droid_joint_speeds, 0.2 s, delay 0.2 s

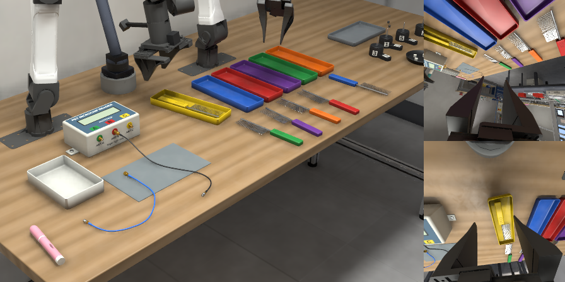R joints 68 7 101 64 94 56, 155 2 901, 11 11 -99, -21 97 8, 75. L joints -7 -11 107 65 53 -58, 339 260 972, 33 -57 -75, 85 52 -2, 42. Camera 1352 -1031 1606, -60 63 -50, 72 70 2

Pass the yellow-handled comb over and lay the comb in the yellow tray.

[-0.01, -0.14, -0.03, 0.18, 0.00, -0.01, 0.00, 0.00, 0.00, 0.00, 0.00, 0.00, 0.00, 0.44]
